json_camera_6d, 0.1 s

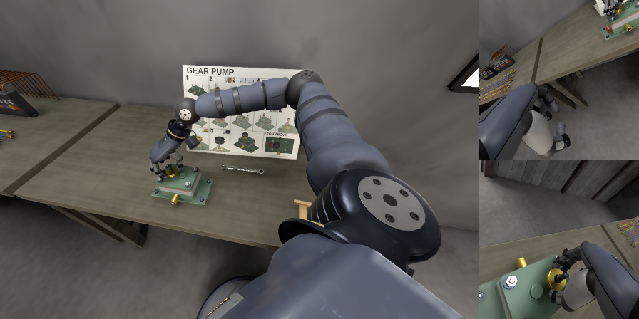R -231 40 569, 0 67 74, -91 31 -28, 30, tips 11 23 124, 25 69 125, 6 69 126, -10 43 56, -22 42 51. L -531 272 176, 0 67 74, 20 73 -66, 9, tips 18 -30 107, 18 -64 108, 6 -43 74, -10 -40 66, -22 -39 60. Base. Head -42 48. Camera 1412, 0 -67 -74
{"right": {"position": [-0.231, 0.040, 0.569], "rotation": [0.420, 0.673, -0.610, -0.908, 0.308, -0.285], "gripper": 0.030, "thumb": [0.011, 0.023, 0.124], "index": [0.025, 0.069, 0.125], "middle": [0.006, 0.069, 0.126], "ring": [-0.010, 0.043, 0.056], "little": [-0.022, 0.042, 0.051]}, "left": {"position": [-0.531, 0.272, 0.176], "rotation": [0.980, -0.147, 0.134, 0.199, 0.729, -0.655], "gripper": 0.009, "thumb": [0.018, -0.030, 0.107], "index": [0.018, -0.064, 0.108], "middle": [0.006, -0.043, 0.074], "ring": [-0.010, -0.040, 0.066], "little": [-0.022, -0.039, 0.060]}, "base": [0.000, 0.000, 0.000], "head": [-0.732, 0.838]}

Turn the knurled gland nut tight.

{"right": {"position": [-0.232, 0.040, 0.569], "rotation": [0.415, 0.673, -0.612, -0.910, 0.306, -0.280], "gripper": 0.015, "thumb": [0.019, 0.043, 0.119], "index": [0.023, 0.061, 0.123], "middle": [0.006, 0.059, 0.122], "ring": [-0.010, 0.043, 0.055], "little": [-0.021, 0.042, 0.051]}, "left": {"position": [-0.532, 0.273, 0.176], "rotation": [0.980, -0.147, 0.134, 0.199, 0.729, -0.655], "gripper": 0.009, "thumb": [0.017, -0.030, 0.107], "index": [0.017, -0.064, 0.107], "middle": [0.007, -0.043, 0.075], "ring": [-0.010, -0.040, 0.066], "little": [-0.021, -0.039, 0.060]}, "base": [0.000, 0.000, 0.000], "head": [-0.731, 0.838]}
